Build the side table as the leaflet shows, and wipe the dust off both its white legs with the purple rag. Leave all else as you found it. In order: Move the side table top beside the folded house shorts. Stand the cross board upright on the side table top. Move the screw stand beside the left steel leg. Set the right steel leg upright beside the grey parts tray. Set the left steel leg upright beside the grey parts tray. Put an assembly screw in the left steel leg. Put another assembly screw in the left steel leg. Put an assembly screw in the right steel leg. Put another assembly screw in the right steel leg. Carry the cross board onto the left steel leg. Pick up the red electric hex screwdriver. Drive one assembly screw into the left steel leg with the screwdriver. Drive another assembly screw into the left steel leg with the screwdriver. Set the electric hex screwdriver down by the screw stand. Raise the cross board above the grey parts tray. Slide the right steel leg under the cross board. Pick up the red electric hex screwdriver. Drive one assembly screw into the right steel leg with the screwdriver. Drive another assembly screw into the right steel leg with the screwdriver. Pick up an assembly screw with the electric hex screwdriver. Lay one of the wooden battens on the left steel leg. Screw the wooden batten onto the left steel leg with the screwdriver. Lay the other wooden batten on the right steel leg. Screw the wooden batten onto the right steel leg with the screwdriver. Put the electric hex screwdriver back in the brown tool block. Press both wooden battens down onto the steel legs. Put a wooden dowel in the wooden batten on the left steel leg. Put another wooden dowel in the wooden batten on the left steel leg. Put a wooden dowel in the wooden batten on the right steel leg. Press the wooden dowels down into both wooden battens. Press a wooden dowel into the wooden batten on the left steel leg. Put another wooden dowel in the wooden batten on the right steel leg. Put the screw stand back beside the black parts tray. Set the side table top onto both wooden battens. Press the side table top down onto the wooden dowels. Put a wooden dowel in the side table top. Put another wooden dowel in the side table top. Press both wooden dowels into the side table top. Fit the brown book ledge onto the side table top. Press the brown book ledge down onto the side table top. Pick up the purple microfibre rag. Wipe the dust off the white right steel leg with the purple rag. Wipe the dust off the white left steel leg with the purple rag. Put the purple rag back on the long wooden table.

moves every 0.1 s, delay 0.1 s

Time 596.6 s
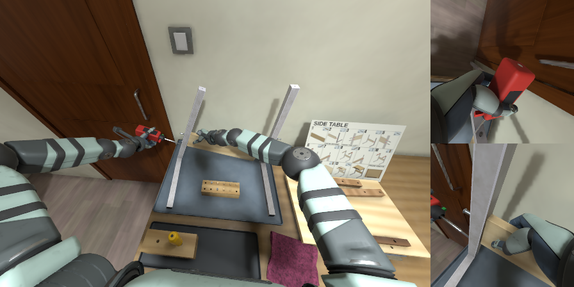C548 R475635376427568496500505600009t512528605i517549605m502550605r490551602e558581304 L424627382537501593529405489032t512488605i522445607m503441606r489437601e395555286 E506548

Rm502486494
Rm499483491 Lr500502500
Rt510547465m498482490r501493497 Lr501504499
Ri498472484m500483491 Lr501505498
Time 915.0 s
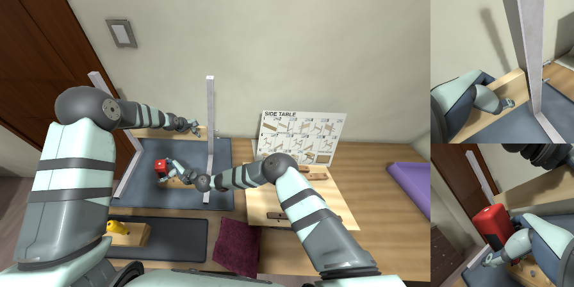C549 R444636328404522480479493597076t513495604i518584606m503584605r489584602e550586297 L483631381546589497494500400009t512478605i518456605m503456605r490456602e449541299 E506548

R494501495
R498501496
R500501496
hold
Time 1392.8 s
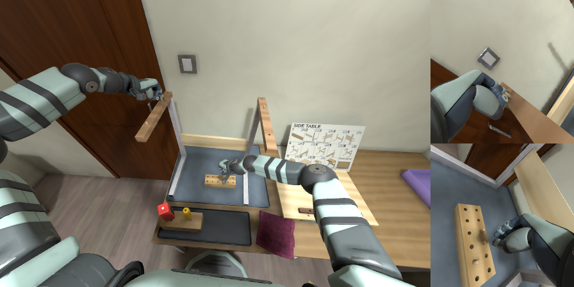C548 R512680356500600500446500584002t512532604i519547606m506546605r491534555e575594299 L445583386522594526464533413000t518463567i514455606m505464562r492466555e399545285 E506548

L500505497i500499499
L500508498i500499499
L500510500i500500499
L500513500i500500499
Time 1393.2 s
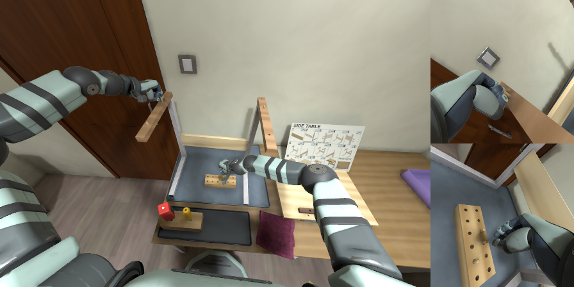C547 R512680357500600500446500584002t512532604i519547606m506546605r491534555e574594300 L445583387522593528464534413000t518463567i514454606m505464562r492466555e399546287 E506548

L499515500i500501499
L499517500i500501499
Li500502499
L499518500i500502499
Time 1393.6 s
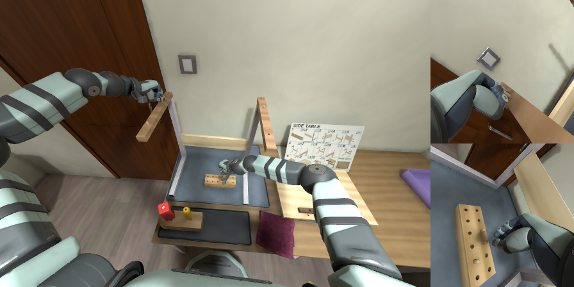C547 R512680357500600500446500584002t512532604i519547606m506546605r491534555e574594301 L445583388523593529464536414000t518463567i514455606m505464562r492466555e398547288 E506548

Li500503498
hold
hold
Li500503498
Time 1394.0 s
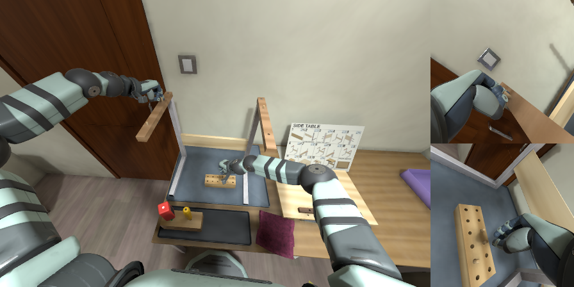C547 R512680357500600500446500584002t512532604i519547606m506546605r491534555e574594301 L445583388523593529464536414000t518463567i514456606m505464562r492466555e398547288 E506548

hold
hold
Li501503498
L499518499
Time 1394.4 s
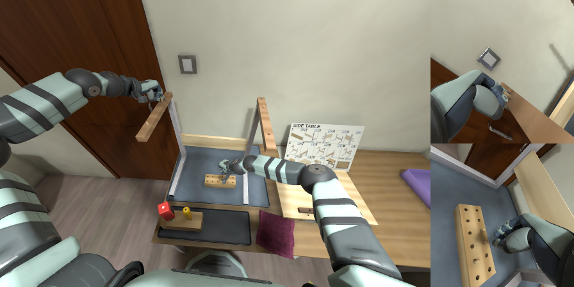C547 R512680357500600500446500584002t512532604i519547606m506546605r491534555e574594301 L445583388523593529464536414000t518463567i514456605m505464562r492466555e398547287 E506548

L499515499i501503498
L499510497i500503498
L499504496i500503498
L500499495
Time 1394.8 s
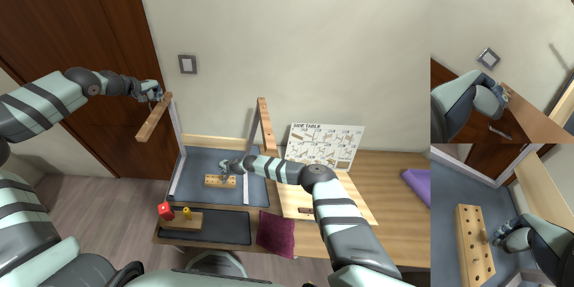C548 R512680357500600500446500584002t512532604i519547606m506546605r491534555e574594300 L445583387522593528464535413000t518463567i514457605m505464562r492466555e399546287 E506548

L500493494
L500487493i500503498
L501484493i500501499
L502486495i500500499
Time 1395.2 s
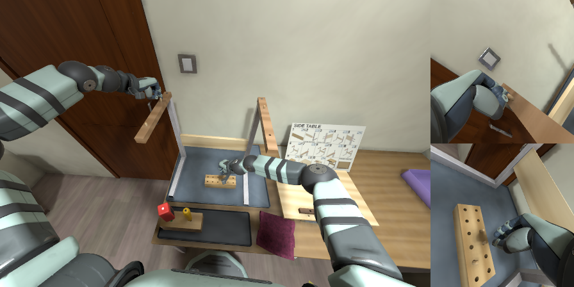C548 R512680356500600500446500584002t512532604i519547606m506546605r491534555e575594299 L445579385522594526464533413000t518463567i514459605m505464562r492466555e400544284 E506548

L502490497i500500499
L501494498
L501496499i500499500
Li500499500
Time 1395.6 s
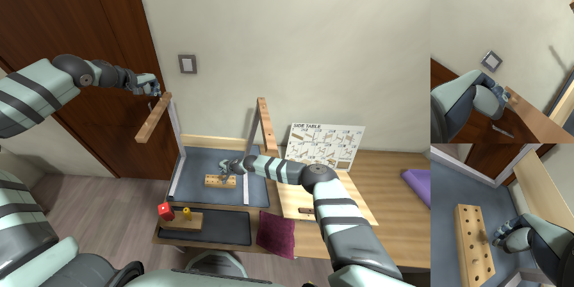C548 R512680356500600500446500584002t512532604i519547606m506546605r491534555e575594300 L445576385521594526464533413000t518463567i515462604m505464562r492466555e400542285 E506548

Li500499500
Li500499500
Li500499500
Li499498501
hold
Li500499501
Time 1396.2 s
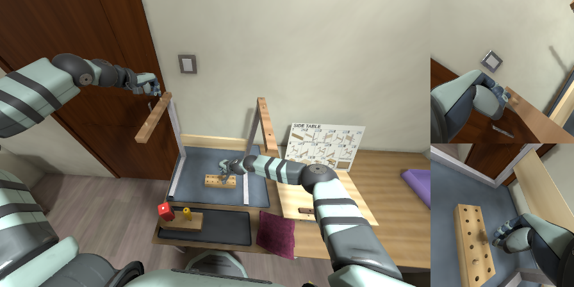C548 R512680356500600500446500584002t512532604i519547606m506546605r491534555e575594300 L445576385521594526464533413000t518463567i515462604m505464562r492466555e400542285 E506548

L501500498i500499500
L501501496
L501501495
L501501496i500501500
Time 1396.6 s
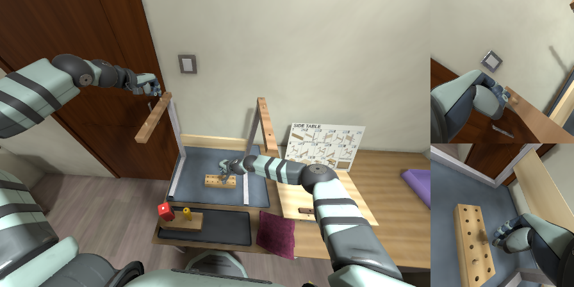C548 R512680356500600500446500584002t512532604i519547606m506546605r491534555e575594299 L445577384522594527464533413000t518463567i515461604m505464562r492466555e399543284 E506548

L501501497
L501502498i500501500
L501502499i500499500
L501502499
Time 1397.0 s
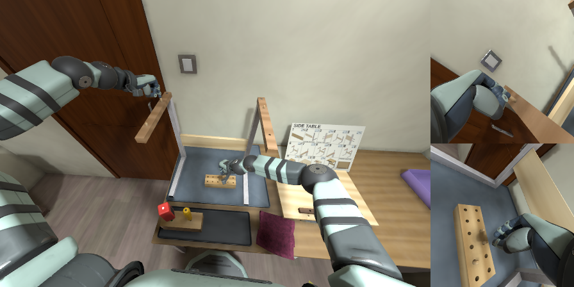C548 R512680356500600500446500584002t512532604i519547606m506546605r491534555e575594300 L445578384522594526464533413000t518463567i515461604m505464562r492466555e399543284 E506548

L501502498
L501503498
L501504499i500499500
L501505499
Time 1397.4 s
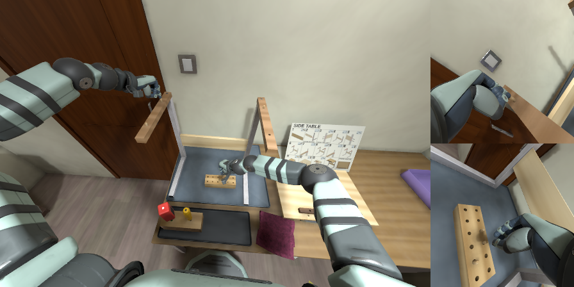C548 R512680357500600500446500584002t512532604i519547606m506546605r491534555e575594300 L445578384522594527464533413000t518463567i515462604m505464562r492466555e399543284 E506548

L501506498
hold
L500506499
hold
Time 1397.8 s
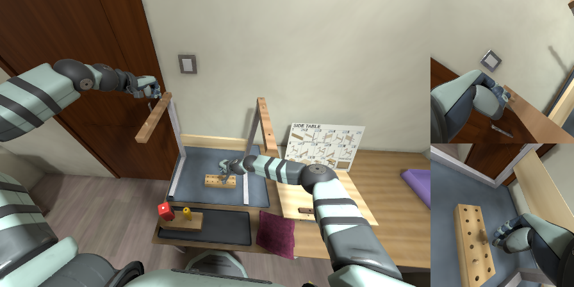C548 R512680357500600500446500584002t512532604i519547606m506546605r491534555e574594300 L445578384522594527464534413000t518463567i515462604m505464562r492466555e399544284 E506548

hold
Li499498501
hold
Li499497501
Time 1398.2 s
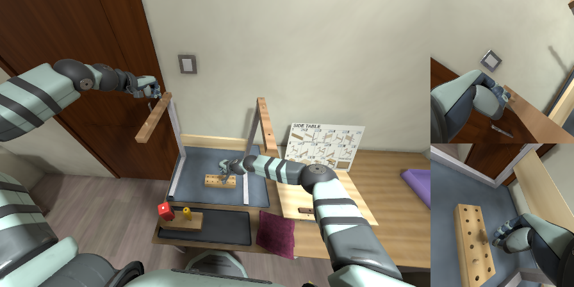C548 R512680357500600500446500584002t512532604i519547606m506546605r491534555e574594300 L444578385522594527464534413000t518463567i515461604m505464562r492466555e399544285 E506548

Li499496501
hold
L501508499
L501510500i499496501
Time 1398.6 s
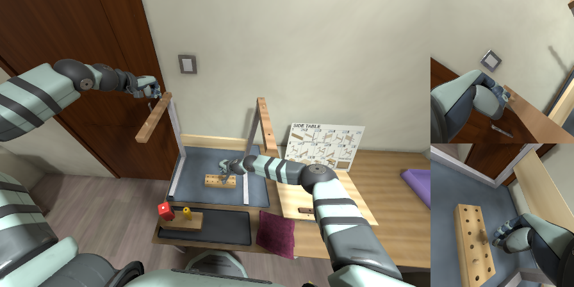C547 R512680357500600500446500584002t512532604i519547606m506546605r491534555e574594300 L445578385522594527464534413000t518463567i515461604m505464562r492466555e399544285 E506548

L500511500
L500513499i499495501
L500514500
L500515500i499496501
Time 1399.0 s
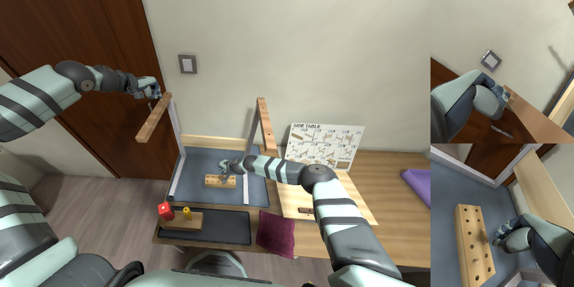C547 R512680357500600500446500584002t512532604i519547606m506546605r491534555e574594301 L445579385522593528464535413000t518463567i514460604m505464562r492466555e398544285 E506548

L500517500i499496501
L499518500
hold
Li499496501
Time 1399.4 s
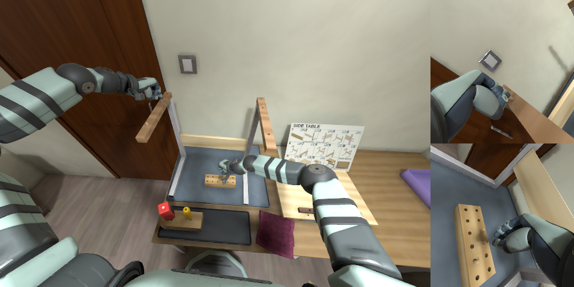C547 R512680357500600500446500584002t512532604i519547606m506546605r491534555e574594301 L445580385522593529464535413000t518463567i514460605m505464562r492466555e398545286 E506548

Li499496501
hold
hold
L499518500
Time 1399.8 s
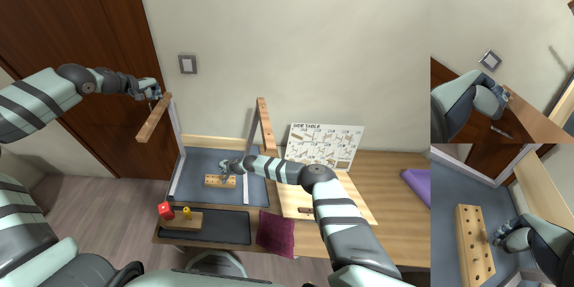C547 R512680357500600500446500584002t512532604i519547606m506546605r491534555e574594301 L445580385523593529464535413000t518463567i514460605m505464562r492466555e398545286 E506548

L499520501e498509504
L499522501i499495500
L498523500
L499524500
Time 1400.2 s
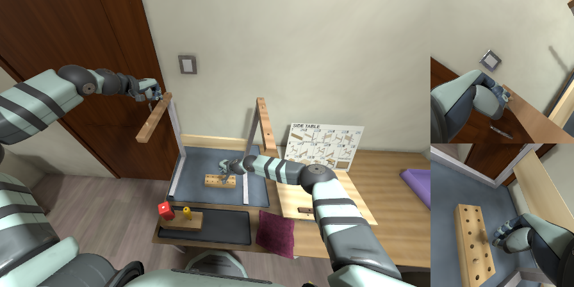C547 R512680358500600500446500584002t512532604i519547606m506546605r491534555e574595301 L445581386523593529464536414000t518463567i514460605m505464562r492466555e397547286 E506548

L499525501i499495501
L498525501i499495501
Li499494501
hold
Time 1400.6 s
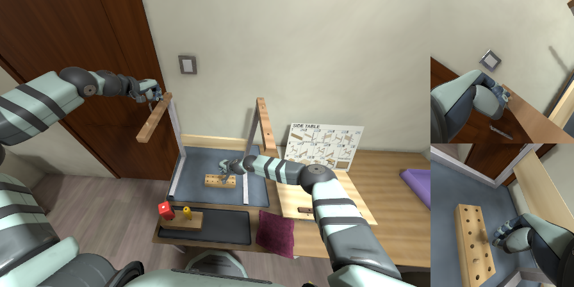C547 R512680358500600500446500584002t512532604i519547606m506546605r491534555e574595302 L445581386523593530464536414000t518463567i514459605m505464562r492466555e397547287 E506548

hold
Li499494501
hold
hold
L499519501
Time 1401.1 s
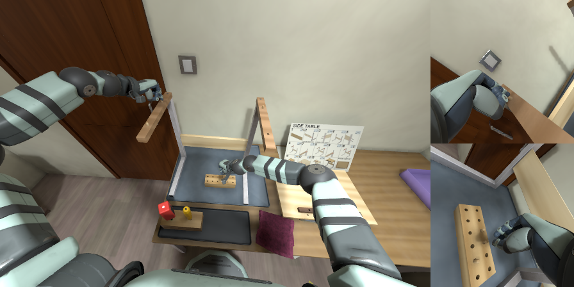C547 R512680358500600500446500584002t512532604i519547606m506546605r491534555e574595302 L445581386523593530464536414000t518463567i514458605m505464562r492466555e397547287 E506548

L500514500
L500509501i499494501
L500503500i499494501
L500497499i498494501
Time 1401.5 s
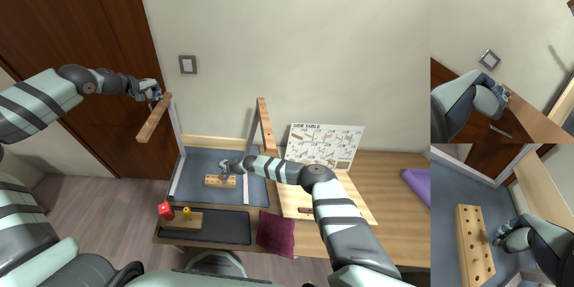C547 R512680357500600500446500584002t512532604i519547606m506546605r491534555e574595301 L445581385522594528464534413000t518463567i514458605m505464562r492466555e398546286 E506548

L500492499
L501489498
L502488497i500501500
Li500503499
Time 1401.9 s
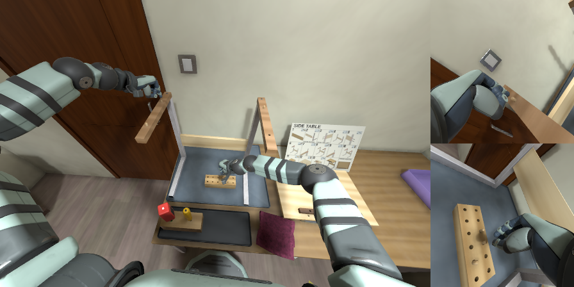C548 R512680356500600500446500584002t512532604i519547606m506546605r491534555e575594299 L445577384522594526464533413000t518463567i514457606m505464562r492466555e399543284 E506548

L501497497
Li500502499
Li500501500
Li500501500
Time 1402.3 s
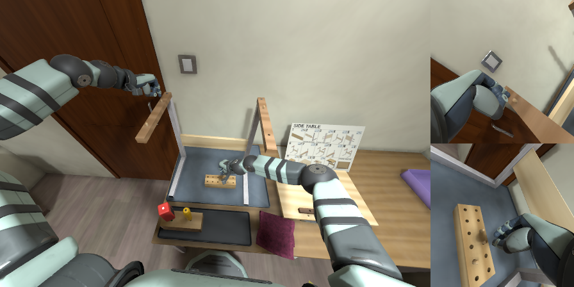C548 R512680356500600500446500584002t512532604i519547606m506546605r491534555e575594300 L445577384522594526464533413000t518463567i514460604m505464562r492466555e399543284 E506548

hold
hold
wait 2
L501498499
hold
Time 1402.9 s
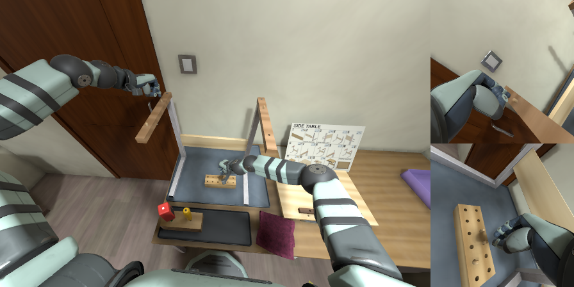C548 R512680356500600500446500584002t512532604i519547606m506546605r491534555e575594300 L445577384522594526464533413000t518463567i514460605m505464562r492466555e399543284 E506548

L502499498
hold
hold
L501502498
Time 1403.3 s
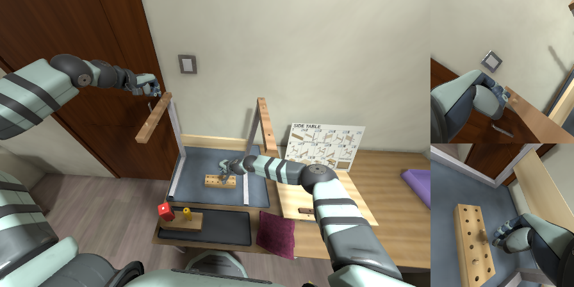C548 R512680356500600500446500584002t512532604i519547606m506546605r491534555e575594299 L445576384521594526464533413000t518463567i514460604m505464562r492466555e399543284 E506548

L500505498
L500506499
L501505499
L502504498
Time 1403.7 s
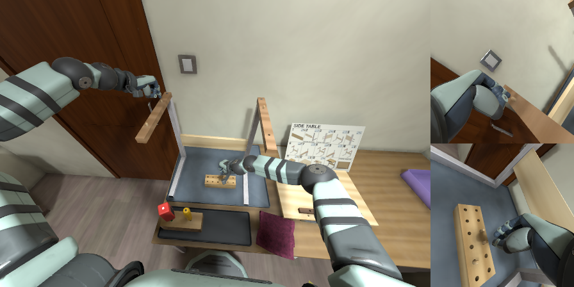C548 R512680356500600500446500584002t512532604i519547606m506546605r491534555e575594299 L444579384521594526464533413000t518463567i514460604m505464562r492466555e399544284 E506548

L502503498
L501503498
L501504498
L501506499
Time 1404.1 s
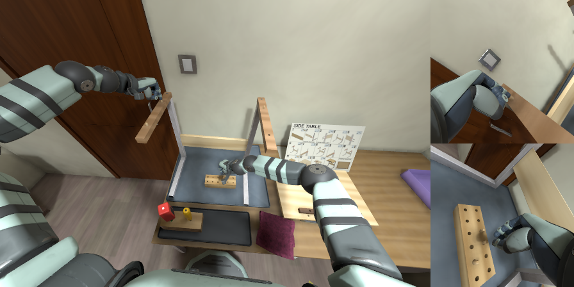C548 R512680356500600500446500584002t512532604i519547606m506546605r491534555e575594300 L444580384522594527464533413000t518463567i514460605m505464562r492466555e398545284 E506548

L501509499
L500513499i500499500
L500516499
L500519500
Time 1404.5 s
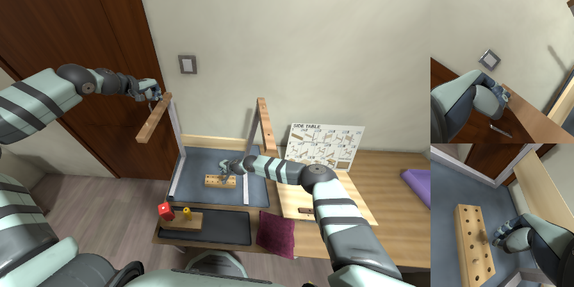C547 R512680357500600500446500584002t512532604i519547606m506546605r491534555e574594300 L445581385522593528464535413000t518463567i515460604m505464562r492466555e397546285 E506548

L500522500i500498501
L500525500
L499528500
Li500499500
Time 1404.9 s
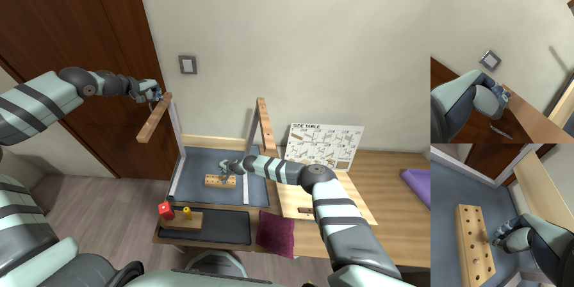C547 R512680358500600500446500584002t512532604i519547606m506546605r491534555e574595301 L445581386523593530465536414000t518463567i515459605m505464562r492466555e397547286 E506548

Li500501500
L500527501
hold
hold
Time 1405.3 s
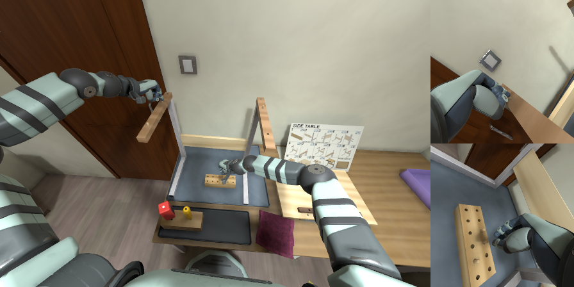C547 R512680358500600500446500584002t512532604i519547606m506546605r491534555e574595302 L445581386523592530465537414000t518463567i514459605m505464562r492466555e397547287 E506548

hold
hold
hold
L496513501
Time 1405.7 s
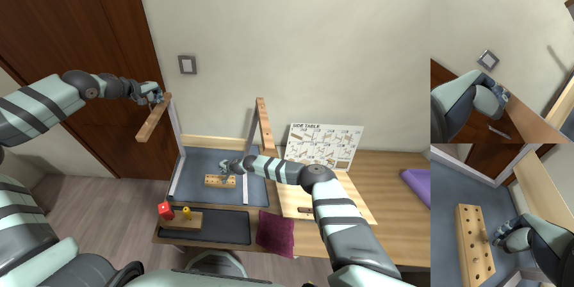C547 R512680358500600500446500584002t512532604i519547606m506546605r491534555e574595302 L445583385523593529464536414000t518463567i515460604m505464562r492466555e396547286 E506548

L497506501
L497500502
L497494500
L497489499
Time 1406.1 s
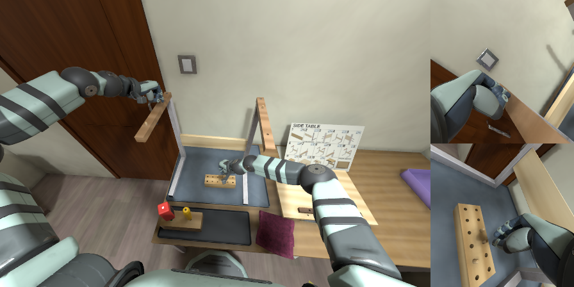C548 R512680357500600500446500584002t512532604i519547606m506546605r491534555e574594300 L445582384522594526464533413000t518463567i515461604m505464562r492466555e398545285 E506548

L497484498i499498501
L499486497
L501489497
L502494498
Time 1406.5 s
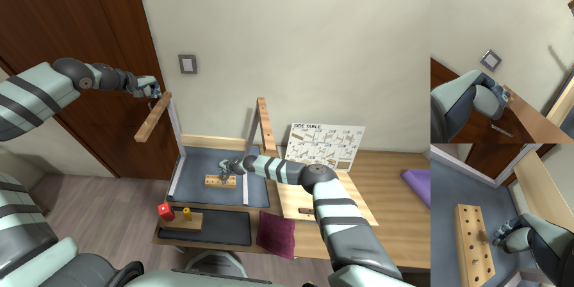C548 R513680356500600500446500584002t512532604i519547606m506546605r491534555e575594300 L445577384522594526464533413000t518463567i514460605m505464562r492466555e399543284 E506548

hold
L501499499
hold
hold
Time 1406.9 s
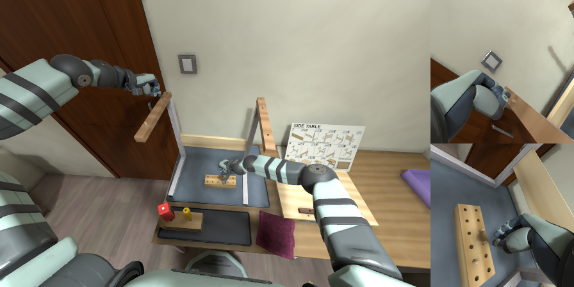C548 R512680356500600500446500584002t512532604i519547606m506546605r491534555e575594299 L445576384521594526464533413000t518463567i514460605m505464562r492466555e399543284 E506548

hold
R501504499t500498500i500501500m500502500 L502498498
R501507499t500495500i500505500m500505500 L502497499
R500508498t500492500i500507500m500508500 L501494499
R500507499 L501491498
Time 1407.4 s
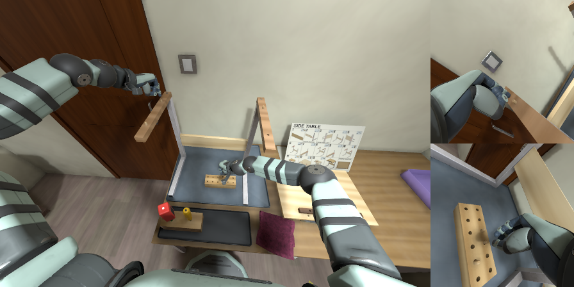C548 R512682356500600500446500584008t512529604i519550606m506550605r491534555e574596299 L445576384522594526464533413000t518463567i514460605m505464562r492466555e400542284 E506548

R500504499 L501489498
R501502499 L501488498
R501505499 L501489498
R501508498 L501491498
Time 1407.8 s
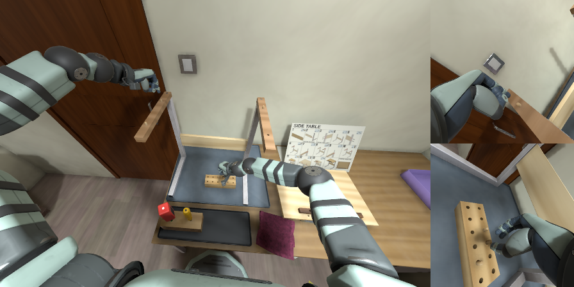C548 R512684356500600500446500584018t512524604i519554606m506555605r491534555e573597299 L445572384521594527464533413000t518463567i514460605m505464562r492466555e401541284 E506548

R501509498 L501493499
R501508499
R501507500 L501498498
R501507499
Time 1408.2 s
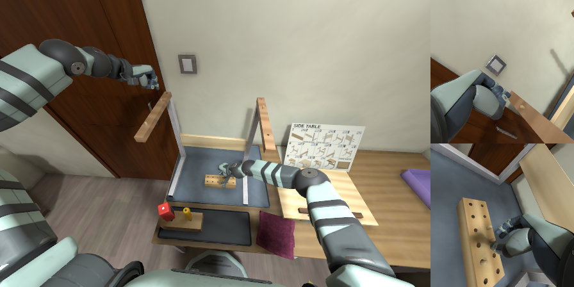C548 R512688356500600500446500584018t512524604i519554606m506555606r491534555e571599299 L445569384522594526464533413000t518463567i514460605m505464562r492466555e401539284 E506548

R501504498
R500501498
R501500499
hold
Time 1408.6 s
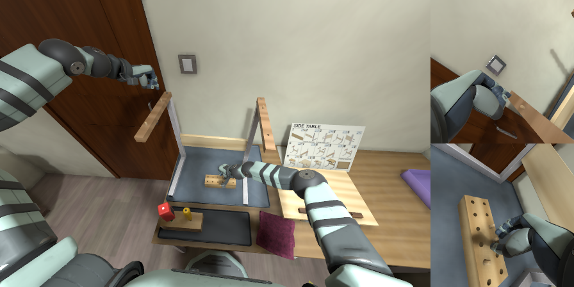C548 R512690356500600500446500584018t512524604i519554606m506555606r491534555e571600299 L445569384522594526464533413000t518463567i514460605m505464562r492466555e401539284 E506548

hold
hold
Rt500503500i500496500m500496500
Rt500505500i500494500m500494500
Ri500494500m500494500
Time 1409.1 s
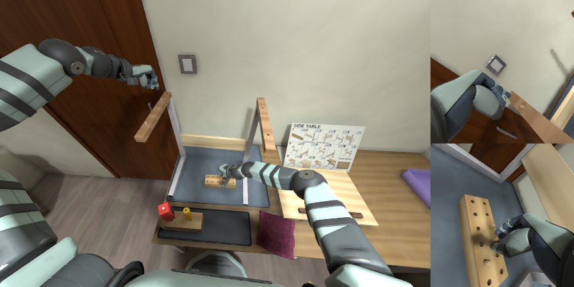C548 R512690356500600500446500584015t512525604i520552606m506553606r491534555e571600299 L445569384522594526464533413000t518463567i514460605m505464562r492466555e401539284 E506548

Rt500504500i500496499m500495499
Rt500504500
Rt500502499i500497499
Rt501506498i500496499m499497499r500500498
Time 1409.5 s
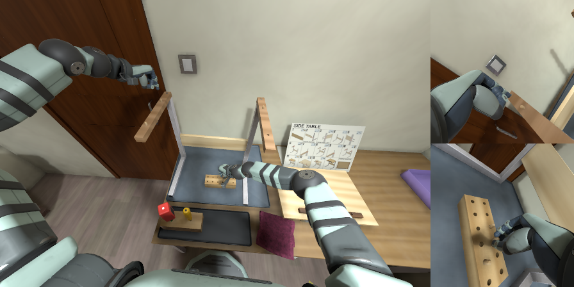C548 R512690356500600500446500584004t512530604i520547605m506547605r491534555e571600299 L445569384522594526464533413000t518463567i514460605m505464562r492466555e401539284 E506548

Rt500502500i500500501m500500501r501500500
Rt500503500i500501500m500499500
Rt501506498i499498499m500497498r500500499
Rr500500497
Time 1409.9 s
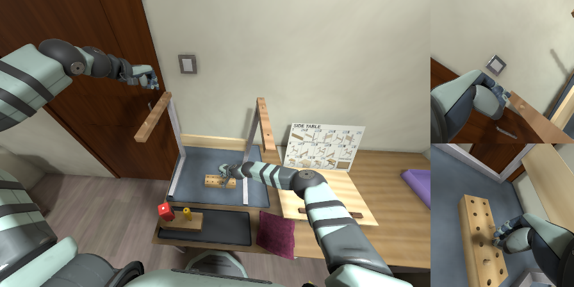C548 R512690356500600500446500584001t513533604i520547605m505546605r492534555e571600299 L445569384522594526464533413000t518463567i514460605m505464562r492466555e401539284 E506548

Ri499496499
Rt500505499m500497499r500500498
Rr500500498
Rr500500498
